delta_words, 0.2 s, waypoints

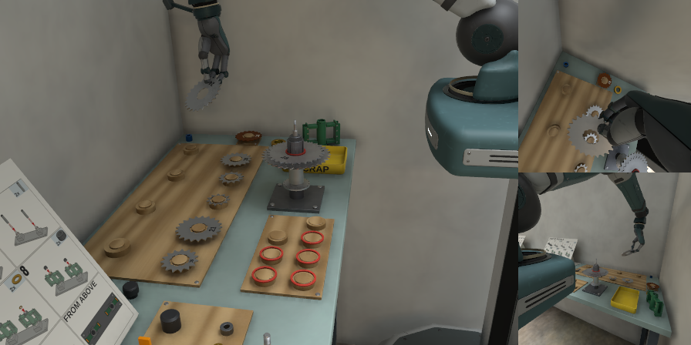R -139 315 1156, -26 80 -54, 55 58 60, 0, tips 16 52 120, 24 62 126, 6 62 125. Base. Camera 533, -2 44 90, 100 5 0

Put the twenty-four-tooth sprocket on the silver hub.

R right 39 up 39 near 44 tipnear 7 ccw 25 tipright 2t503516491i498489497m500493497 B500500500
